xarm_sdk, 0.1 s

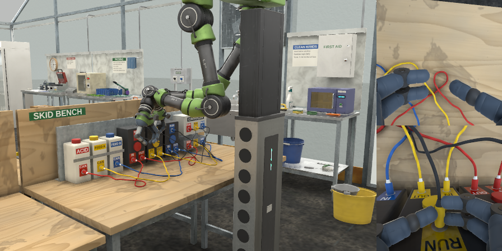R 527 20 171, -1 11 -99, -8 99 11, 4, tips 0 -10 126, 12 10 130, -12 11 130. L 261 334 203, -25 0 -97, 0 100 0, 24, tips 0 21 130, 12 -20 130, -12 -20 130. Base. Camera -920 1420 546, 65 -74 -16, -75 -66 0
right.set_servo_cartesian([526.8, 20.1, 170.9, 173.7, -0.2, -175.4])
right.set_gripper_position(28)
right.move_thumb(0.0, -10.5, 125.9)
right.move_index(11.5, 10.3, 130.1)
right.move_middle(-11.5, 11.2, 130.0)
left.set_servo_cartesian([261.3, 333.8, 203.3, -179.9, -14.7, 179.9])
left.set_gripper_position(162)
left.move_thumb(0.0, 21.0, 129.7)
left.move_index(11.5, -20.0, 130.5)
left.move_middle(-11.5, -20.2, 130.5)
base.move(0.0, 0.0, 0.0)

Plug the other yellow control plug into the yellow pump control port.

right.set_servo_cartesian([540.1, 20.5, 172.6, 173.6, 0.0, -175.5])
right.set_gripper_position(0)
right.move_thumb(0.0, 1.4, 118.0)
right.move_index(11.5, -1.1, 123.3)
right.move_middle(-11.5, -0.7, 122.9)
left.set_servo_cartesian([261.8, 333.8, 203.2, -180.0, -14.8, 180.0])
left.set_gripper_position(161)
left.move_thumb(0.0, 20.7, 129.4)
left.move_index(11.5, -19.8, 130.4)
left.move_middle(-11.5, -20.5, 131.2)
base.move(0.1, 0.0, 0.0)
